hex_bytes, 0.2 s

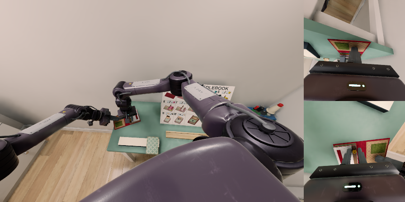R -155 649 340, -1 100 0, -94 -1 -33, 21. L -251 663 353, 63 74 22, -33 0 94, 0. Base. Head -29 52. Camera 1481, 0 79 62, 100 0 0

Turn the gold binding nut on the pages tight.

803805800805814289CF0800800800800800800FD2800800800800800
